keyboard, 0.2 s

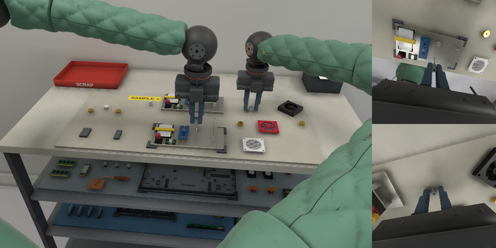R 220 542 872, 0 100 0, 100 0 -9, 24. L 31 472 697, 0 100 0, 100 0 -10, 10. Camera 569, 0 58 82, 100 -1 0

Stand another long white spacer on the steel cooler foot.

L> f4 x10
